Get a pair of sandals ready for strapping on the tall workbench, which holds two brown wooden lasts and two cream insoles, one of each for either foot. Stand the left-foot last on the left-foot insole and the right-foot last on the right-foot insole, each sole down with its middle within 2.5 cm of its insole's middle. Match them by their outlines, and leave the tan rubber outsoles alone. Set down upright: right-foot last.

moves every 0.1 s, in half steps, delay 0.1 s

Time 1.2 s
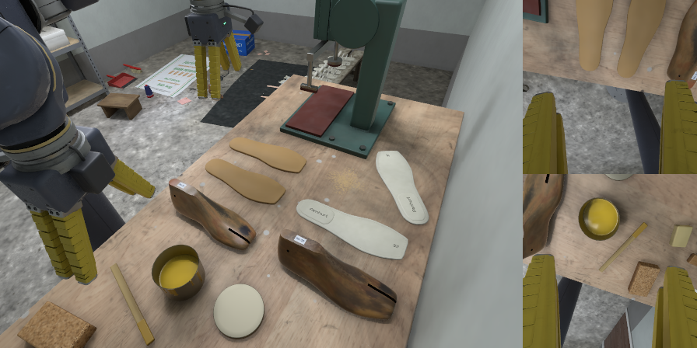C545 R444579307500600500473500404110e397528235 L475572399500600500473500404110e465511485

hold
R502504510496502496500 L501490514
R506510524491504489500 L505476537
R509516541486506482500 L511464560
R514522550482506478500 L513454573
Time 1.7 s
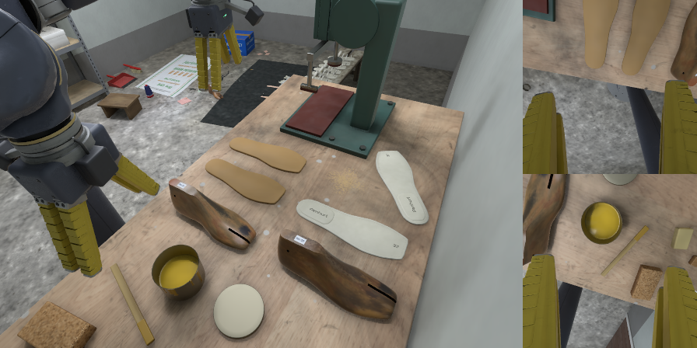C545 R445581312508600494470496405110e403528238 L476568407500600500473500404110e462508492

R516524557482508476500 L511456572
R515524559481508473500 L508464558
R513524557481508473500 L505478534
R515524559481508473500e586476587 L502492513
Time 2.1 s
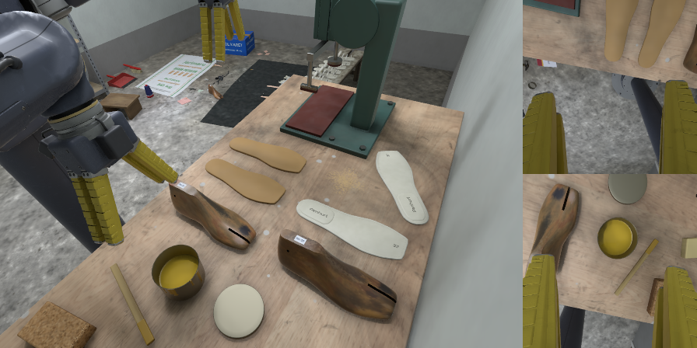C545 R448586324526594478463489408110e420526252 L478560419500600500473500404110e456504502

R515524559481508473500e588456603
R516522557481506473500e585444618
R513522557481506473500e580444633
R513522557481506473500e574448649
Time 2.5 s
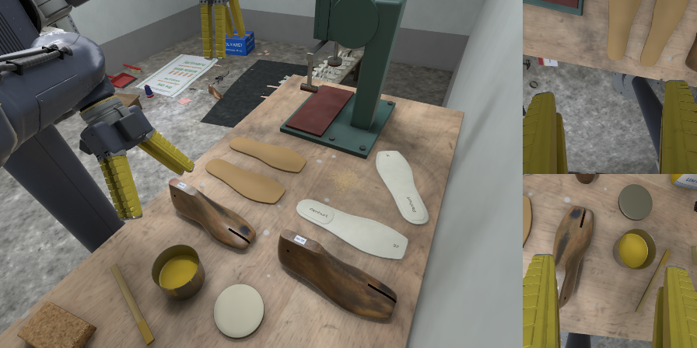C545 R451591337543583464455485412110e439516277 L478560419500600500473500404110e455503502

R515522559484506473500e563454661
R513522557484506473500e549460667
R511520548486506477500e533470650
R509514538489504482500e518480618
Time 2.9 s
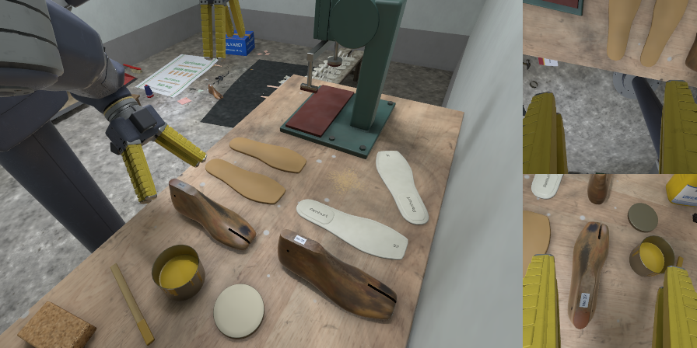C545 R454596349556567452448484416110e450507312 L478560419500600500473500404110e456503502

R504508522495502490500e507488570
R502502510e501494525
R501500501500500500500e499500501
R500500500
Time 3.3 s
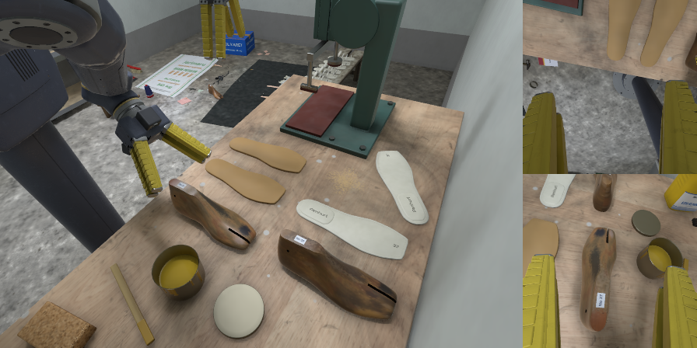C545 R455597351559563450446484417110e451506322 L478560419500600500473500404110e456503502

R500500500500500500469
R503514497
R508534494e503512511
R515554492e506516524
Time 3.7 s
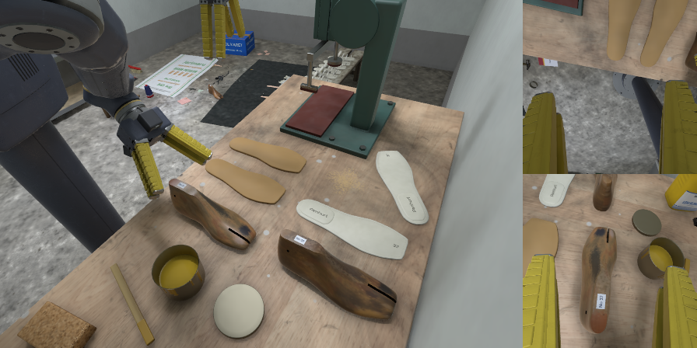C545 R456601351559563450446484417108e452507323 L478560419500600500473500404110e455503502

R521566492e507526522
R521568489
R518562489
R512548492
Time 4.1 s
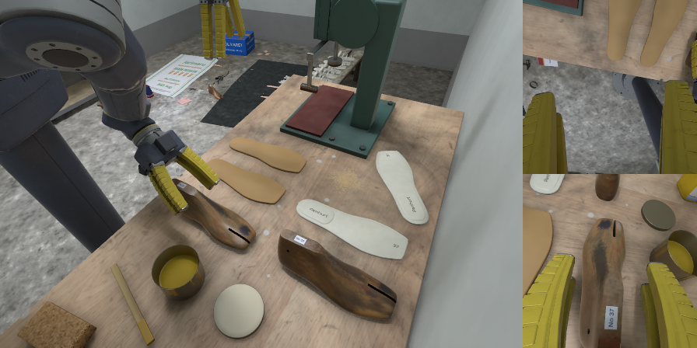C545 R460615349559563449446484417080e453515326 L478560419500600500473500404110e455503502

R510538495
R505524497
R504510498
hold
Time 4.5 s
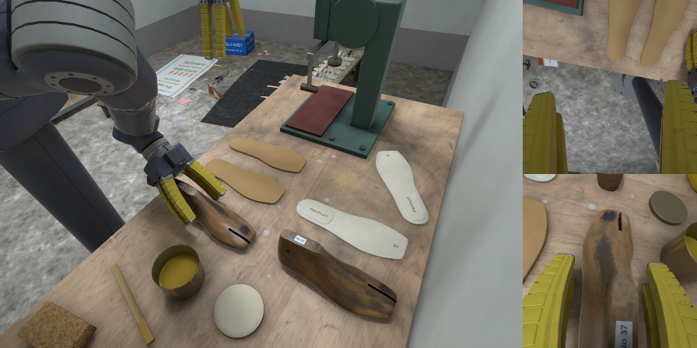C545 R462621348559563450446484417080e454520326 L478560419500600500473500404110e455503502

R500500500500500500460
R500500500500500500460
R500500500500500500460
hold
R500500500500500500460
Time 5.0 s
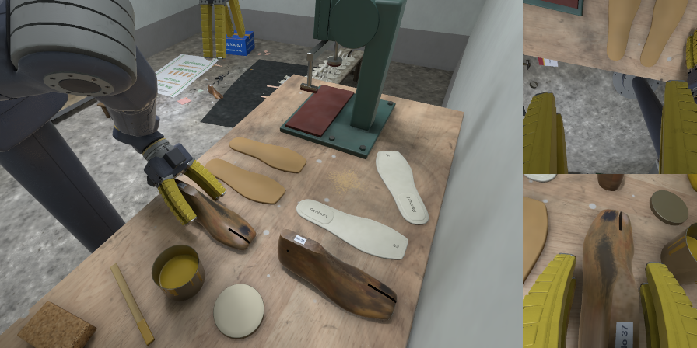C545 R462621348559563450446485417068e454520325 L478560419500600500473500404110e455503502

R500500500500500500460
R501500499500500500490
R501502499500500500490
R501502499500502500490
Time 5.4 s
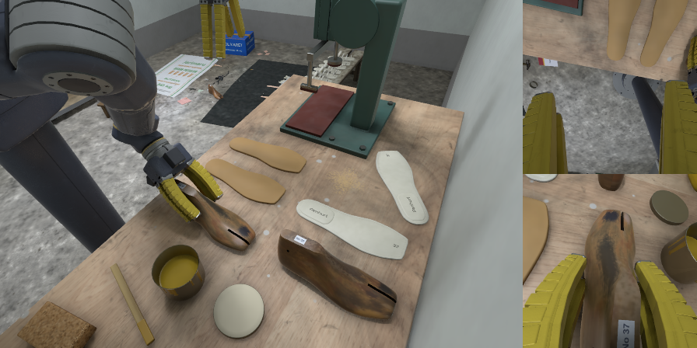C545 R462620348559564450446485417054e454520325 L478560419500600500473500404110e455503502

R501488499499500501490
R501464499
R500448500
R499446501
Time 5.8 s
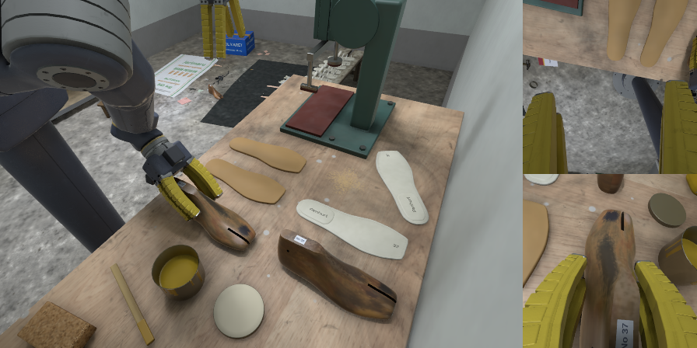C545 R462616348559564450447484417054e453514324 L478560419500600500473500404110e455503502

R500462500
R500482500
hold
hold
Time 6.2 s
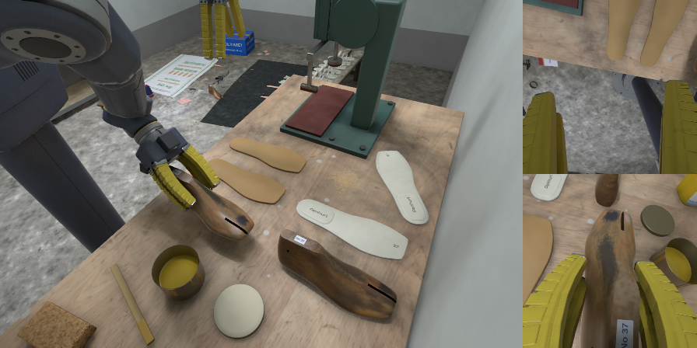C545 R462609348559564450447484417054e452509323 L478560419500600500473500404110e455503502

R529498510499494499500
R561498519499488499500
R585496528499482501500
R597496530499476501500
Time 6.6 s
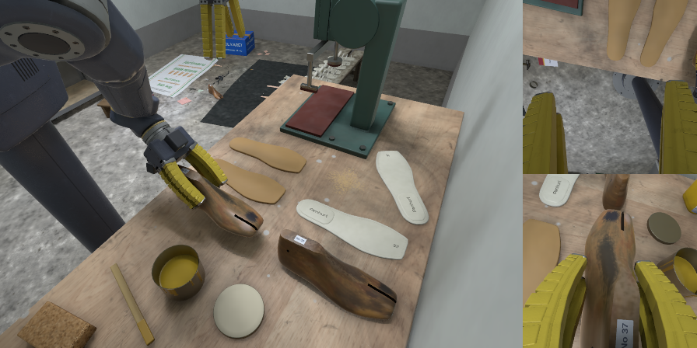C545 R471610351562563453451483414054e452508323 L478560419500600500473500404110e455503502

R604496531500474500500
R605496532500474500500e500508476
R605494532500474500500e500514476
R605494529500474500500e502516480
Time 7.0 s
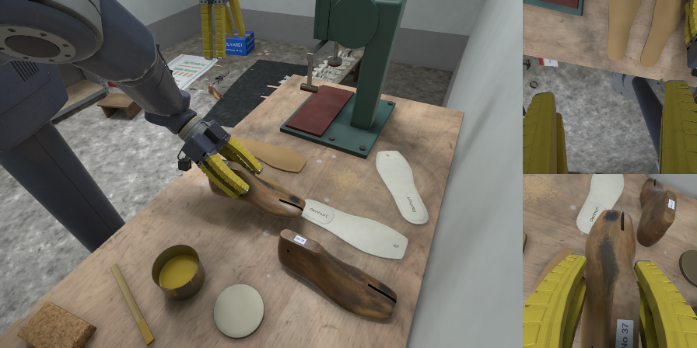C545 R493609357569563464468482407054e452509319 L478560419500600500473500404110e455503502

R606496525500474500500e502520480
R608496524499474499500
R607496521499474499500
R604496518499474499500
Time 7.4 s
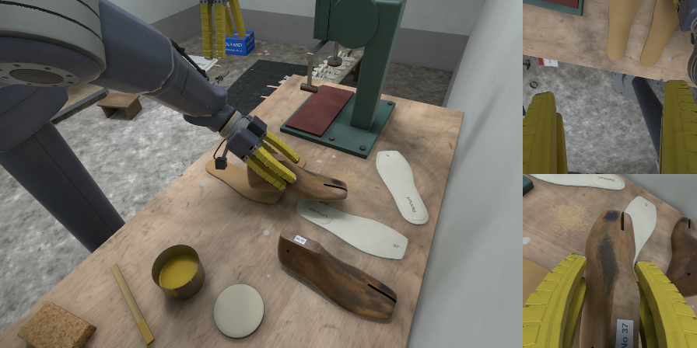C545 R517609363574563477486481403054e452514316 L478560419500600500473500404110e455503502

R607496512499474499500
R608494511500474500500
R608494508500474500500
R608496505499474499500
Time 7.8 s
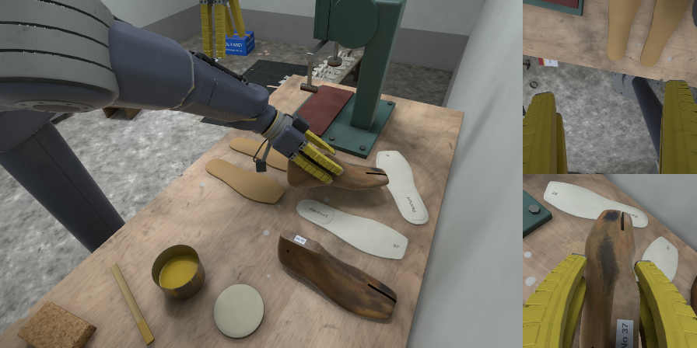C545 R540609366577564490504480402054e453522315 L478560419500600500473500404110e455503502

R608496505499474499500
R604496504499476499500
R585496504500480497500
R567500503500484497500
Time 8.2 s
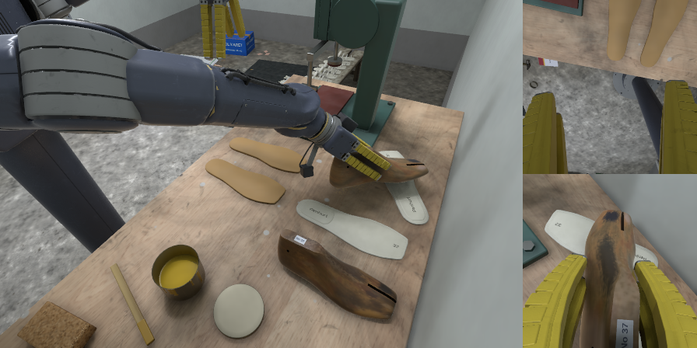C545 R563609366577564503522479405054e454533322 L478560419500600500473500404110e456503502

R558502504499484499500
R543516503498488496500
R523536502500494497500
R507542501
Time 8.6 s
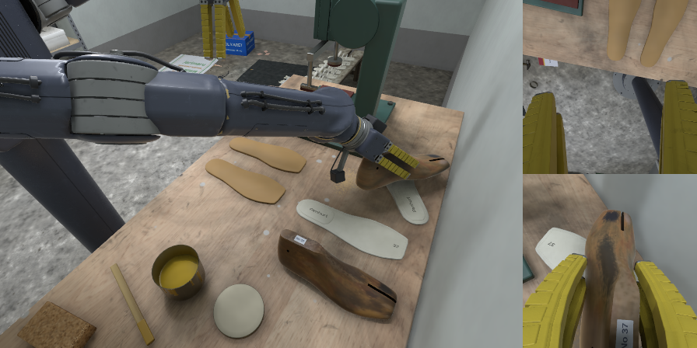C545 R574612367577563511531478408054e454545330 L478560419500600500473500404110e455503502

R503534500499498499525
R500520500
hold
R500500503
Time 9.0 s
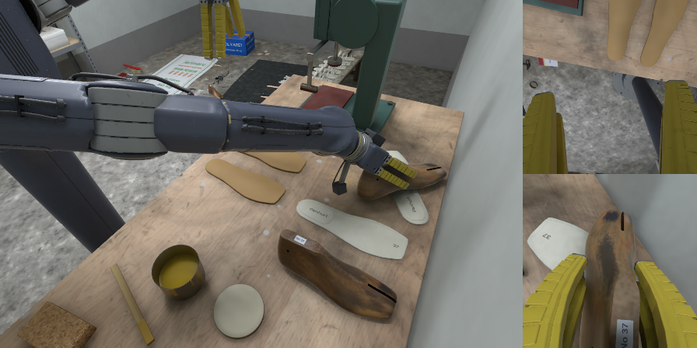C545 R575619367577563512532477408054e453550332 L478560419500600500473500404110e455503502

hold
hold
hold
hold
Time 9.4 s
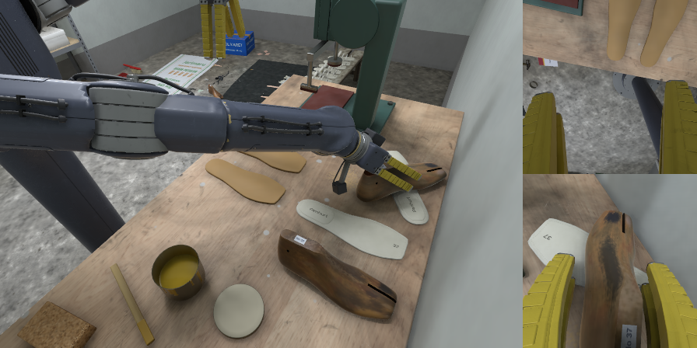C545 R575618367577563511532477408080e453550333 L478560419500600500473500404110e455503502

R480504490506504505500
R458508478511506512500
R444508469512508516500
R439510470512508516500
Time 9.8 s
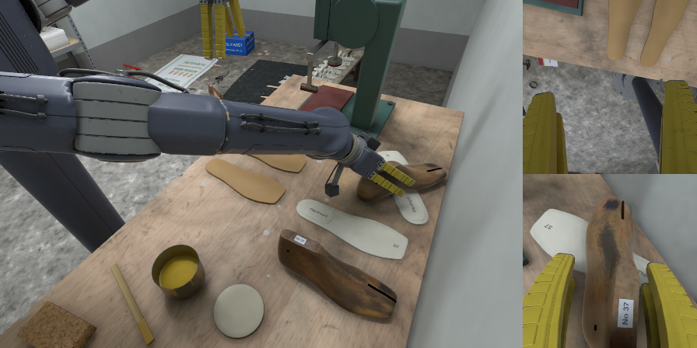C545 R567620363573567512530485406080e454543322 L478560419500600500473500404110e455503502

R437510471511508518500
R443508471511508518500
R463506472509506514500
R483504474505506507500
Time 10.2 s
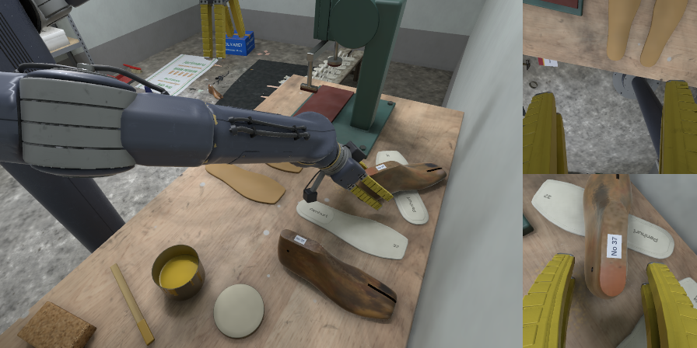C545 R556621357567573514525495403080e452536310 L478560419500600500473500404110e455504502

R494504473502506504500
R498500472501508501500e495508479
R501500472500510500500e495512479
R503500473500510500500e496512486
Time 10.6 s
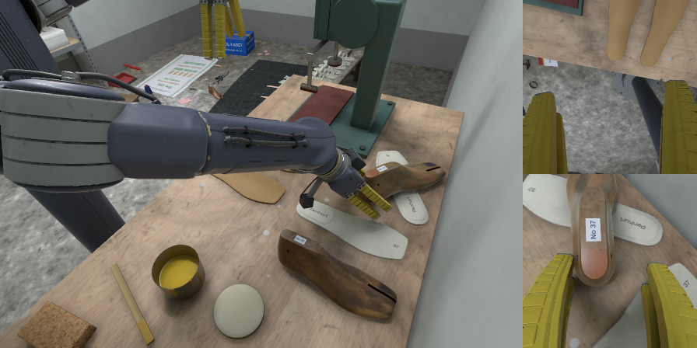C545 R556622351566574510519497402080e451537305 L478560419500600500473500404110e455503502

R507500474500510500500
R507500474500512500500
R510500477500512500500
R513500477500510500500
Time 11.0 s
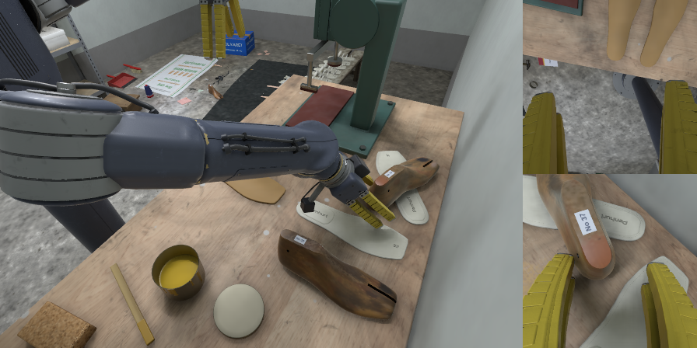C545 R557621346567574505511497401080e451538304 L478560419500600500473500404110e455503502

R514502478500510500500
R513502482500510500500
R508500491
hold
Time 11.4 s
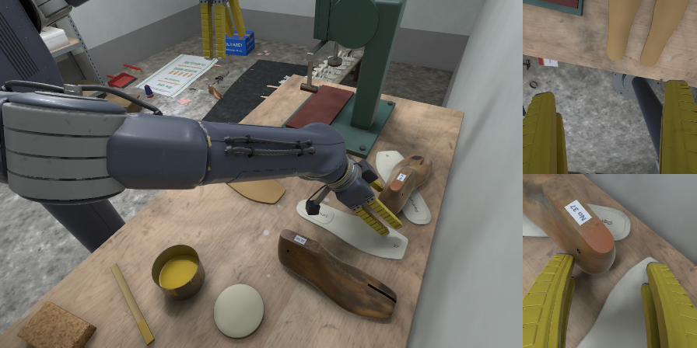C545 R559622342567574502505497400080e451539306 L478560419500600500473500404110e455503502

R500500497499502499500
hold
hold
hold
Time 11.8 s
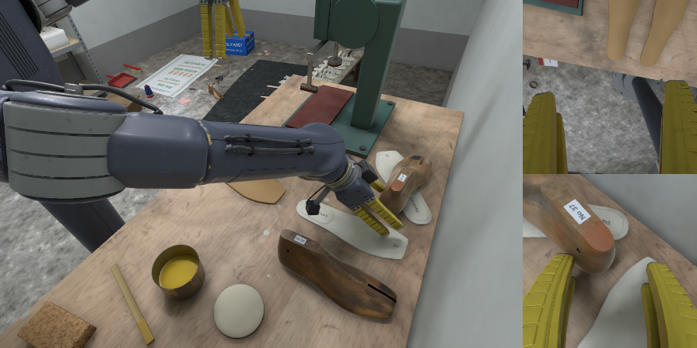C545 R559622342567574501505497400080e451539306 L478560419500600500473500404110e455503502

hold
R507502493499502504500
R512502487498506506500
R513504485496508504500
R513504485496506504500
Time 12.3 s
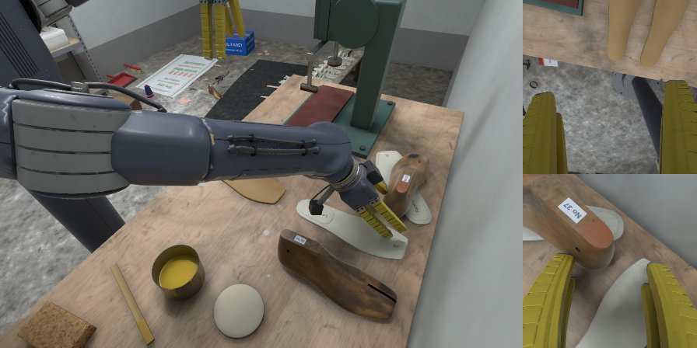C545 R561622340565576497501495400080e452540309 L478560419500600500473500404110e455503502

R516504485496506504500
R518504486496508504500
R516502491496508504500
R515502492496506504500
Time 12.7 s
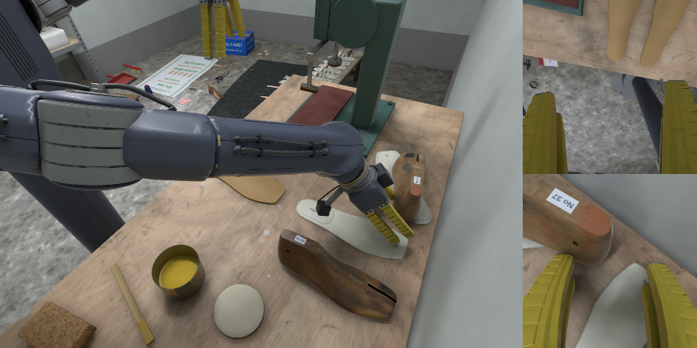C545 R565623337562578492497493400080e453544315 L478560419500600500473500404110e455503502

R510502495
hold
hold
R501500499
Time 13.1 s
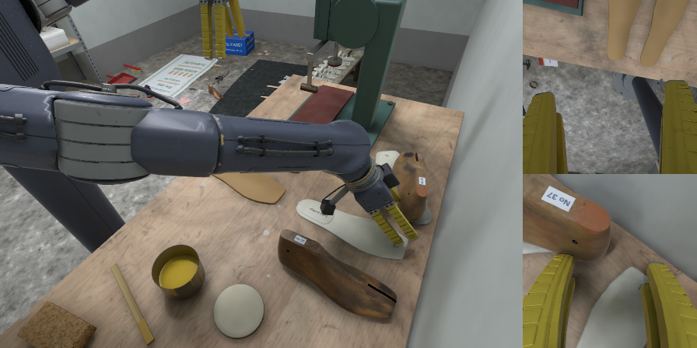C545 R566623336561579491496492400080e453546318 L478560419500600500473500404110e455503502

hold
hold
R490478499500502500500
R479452500500504500500
R470426500500504500500
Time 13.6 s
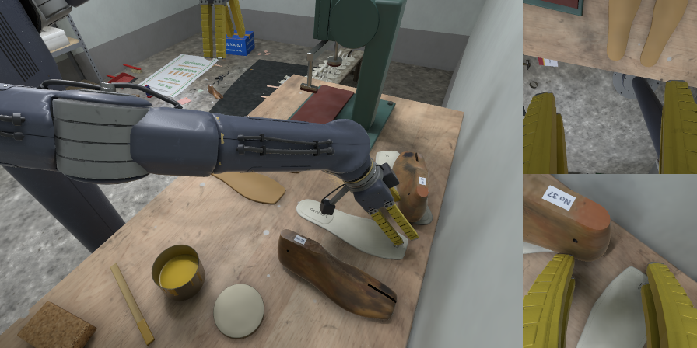C545 R565620336561578490495492401080e453539314 L478560419500600500473500404110e455503502

R462416504501506501500
R453414498501506501500
R444424493501506501531
R430452483503516503500e477434445
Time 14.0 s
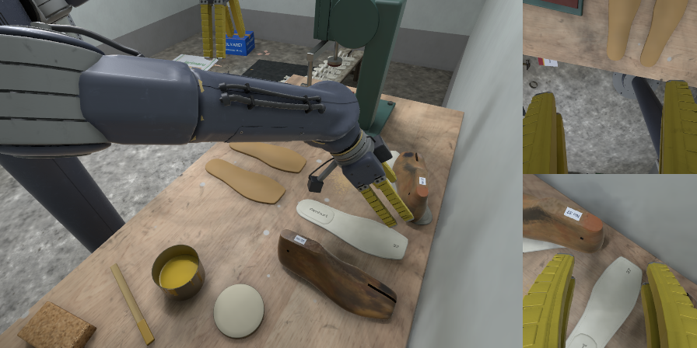C545 R556602336561578488491492401080e450519303 L478560419500600500473500404110e455504502

R418478475506526502500e477460442
R411496471506528502500e476468446
R408502469504528501500
R406506467504528501500
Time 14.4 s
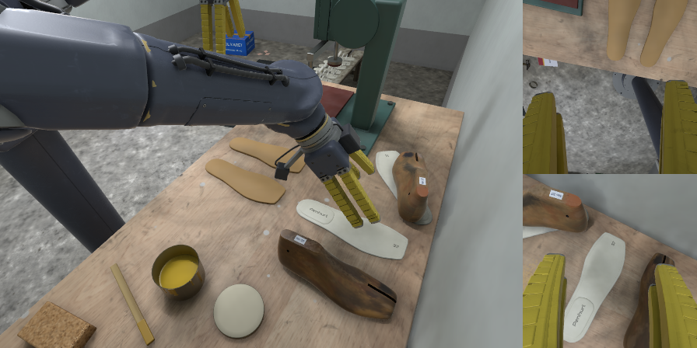C545 R538597331558579480474495404108e445510291 L478560419500600500473500404110e455504502

R407506466504528501500
R406508464503528500500
R410506468503528500500
R426504475503524500500
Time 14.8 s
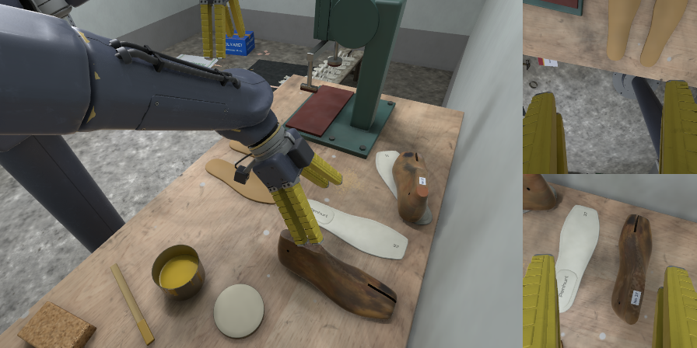C545 R518599324554579471455499411110e440505283 L478560419500600500473500404110e455504502

R448504480501516499500
R471504490500508500500
hold
hold
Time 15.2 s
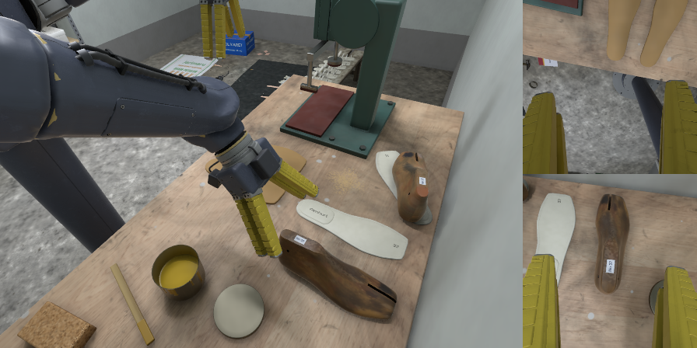C545 R508599320552579467446500416110e438503281 L478560419500600500473500404110e455503502

hold
R515522489500502500469
R531548480
R541568472
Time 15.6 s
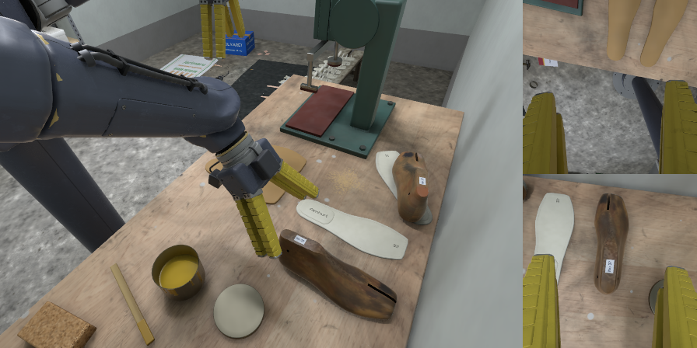C545 R510602319552579466445500416110e439508281 L478560419500600500473500404110e455503502

R544570469
R542568471
R538560475
R531548480
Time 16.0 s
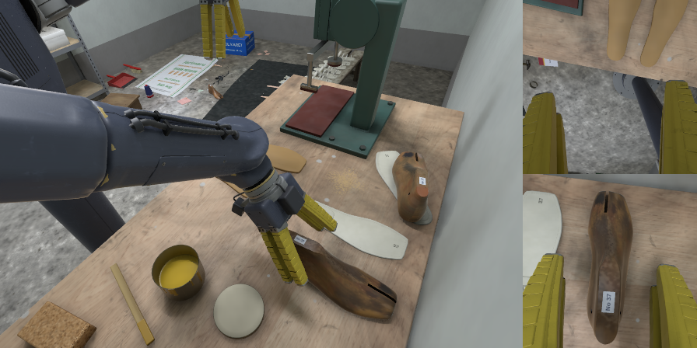C545 R520617312551579466445500417085e442521282 L478560419500600500473500404110e455503502

R522536485
R511518491
R503506497
hold
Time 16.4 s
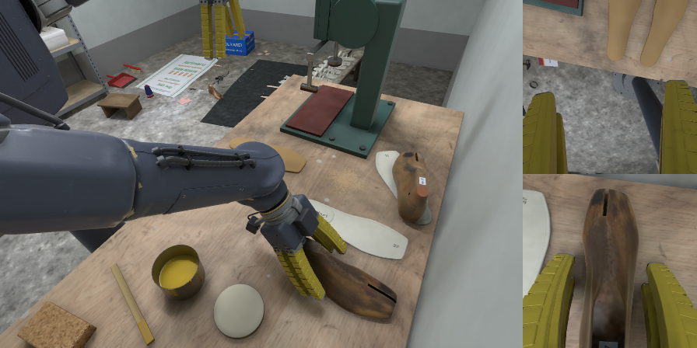C545 R524624310552579466445500416080e443525282 L478560419500600500473500404110e455503502

R500500500500500500460
R500500500500500500460
R500500500500500500460
hold
hold
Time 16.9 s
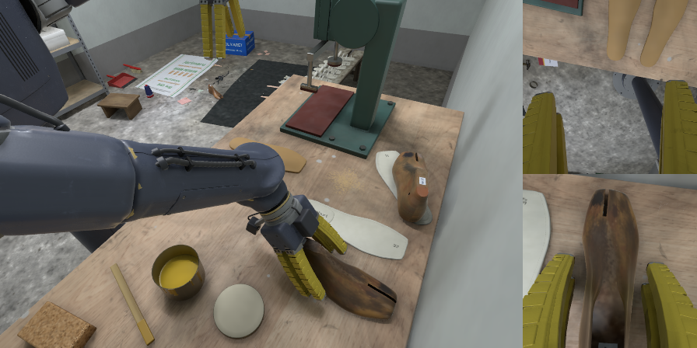C545 R524624310552579466445500416073e443525282 L478560419500600500473500404110e455503502

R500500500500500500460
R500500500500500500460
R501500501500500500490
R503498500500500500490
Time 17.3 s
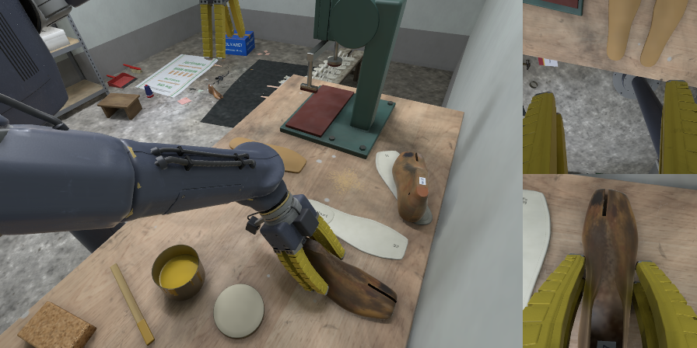C545 R524623310552579466445500416056e443525282 L478560419500600500473500404110e455503502

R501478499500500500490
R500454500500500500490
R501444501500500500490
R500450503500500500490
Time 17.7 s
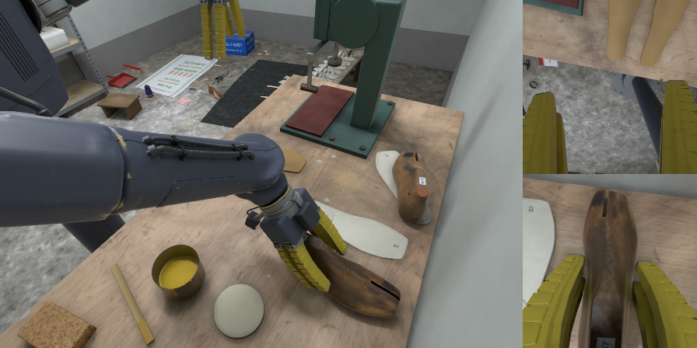C545 R524615310552579467446500416058e442519281 L478560419500600500473500404110e455503502

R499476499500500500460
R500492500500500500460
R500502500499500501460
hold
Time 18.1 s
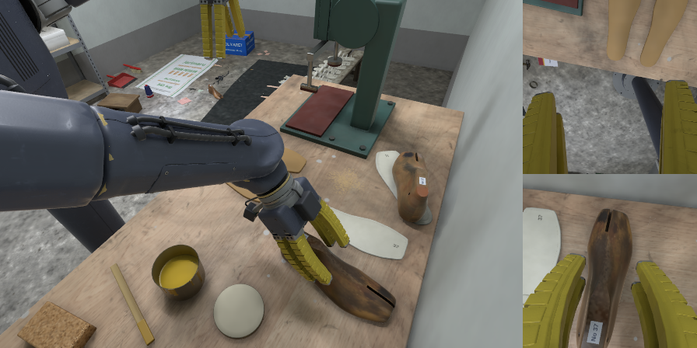C545 R524612310552579466445500416058e441517281 L478560419500600500473500404110e455503502

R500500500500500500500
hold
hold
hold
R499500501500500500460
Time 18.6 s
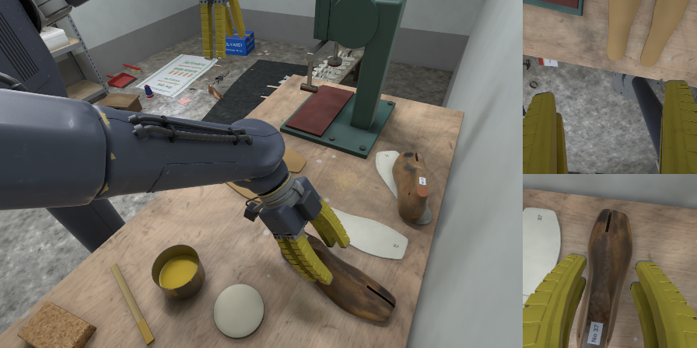C545 R524612310552579466445500416047e441517281 L478560419500600500473500404110e455503502

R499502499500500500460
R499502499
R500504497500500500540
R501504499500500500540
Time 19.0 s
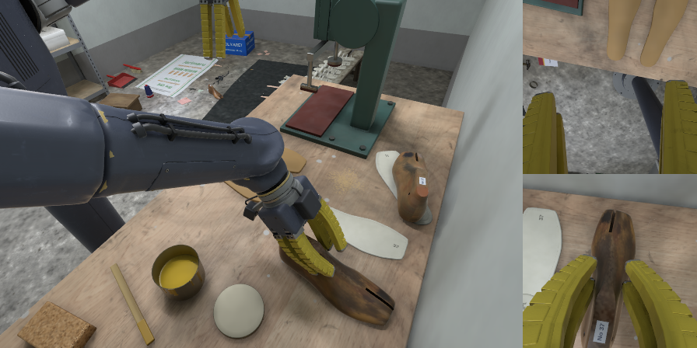C545 R524612310552579466445500416030e441516281 L478560419500600500473500404110e455503502

R500506497500500500540
R501506496500500500540
R501502499500500500540
R501498501500500500540
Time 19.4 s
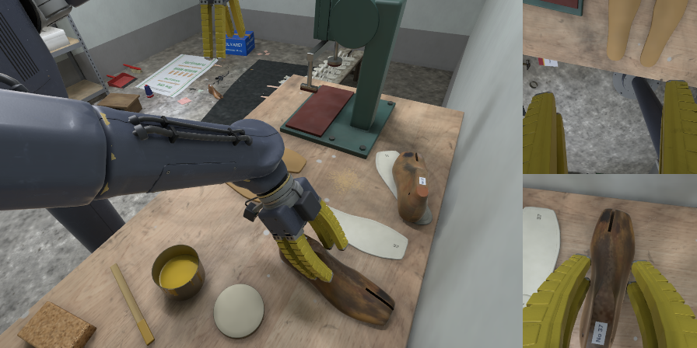C545 R524612309552579466445500416059e441517281 L478560419500600500473500404110e456503502

R499500501500500500540
R500500500500500500540
R500500500
hold
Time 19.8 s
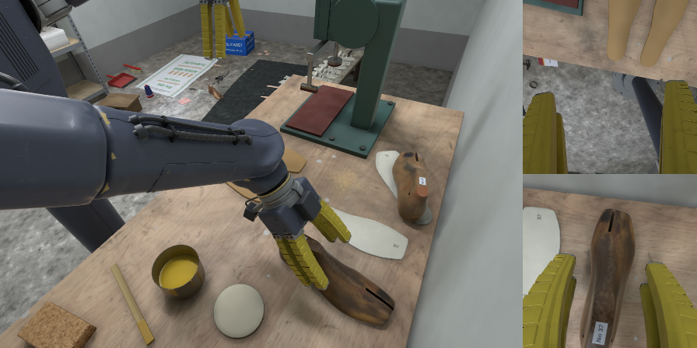C545 R524612310552579466445500416090e441517281 L478560419500600500473500404110e455503502

hold
hold
hold
hold
R500514500500504500469
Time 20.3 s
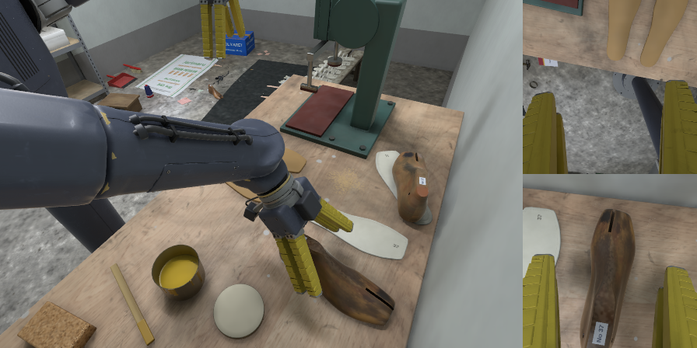C545 R524612310552579466445500416110e441517281 L478560419500600500473500404110e455503502

R499530499500508500500
R497538500500510500500
R497534500501510499500
R497534500501508499500
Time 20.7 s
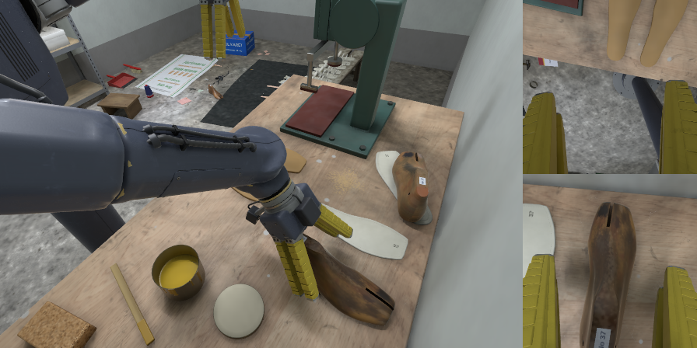C545 R523619310549579463440500420103e443522284 L478560419500600500473500404110e455503502

R499530499500506500500
R500518500500504500500
R499504501500502500500
R500498500
